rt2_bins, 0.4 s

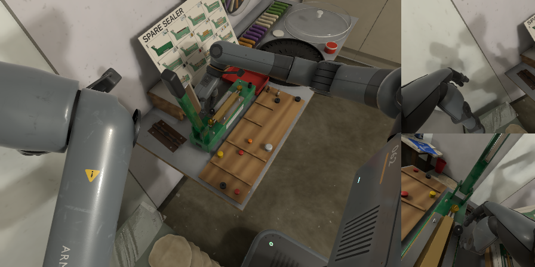R 610 -288 933, -1 6 -100, 25 97 5, 15, tips 17 25 123, 25 69 125, 6 43 75, -13 40 66. L 585 168 1311, 0 0 -100, -100 0 0, 96, tips 17 13 122, 29 -106 123, 6 -107 125, -18 -107 121. Base. Camera 265 214 1660, 34 -44 -83, -85 -53 -7

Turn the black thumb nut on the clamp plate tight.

0 105 122 128 128 128 128 215 127 128 128 128 128 128 128 128 128 128 128 128 128 127 127 128 128 128 0 128 128 128 128 128 128 128 128 128 128 128 128 128 128 128
